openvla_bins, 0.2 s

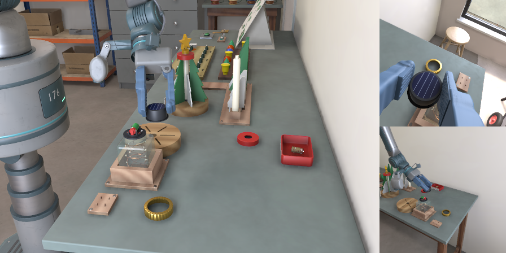R -94 -39 810, 5 90 -43, -100 4 -3, 42. Base. Camera 500, -3 -89 -45

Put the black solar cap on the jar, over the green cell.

100 121 124 128 134 132 104 128 128 128
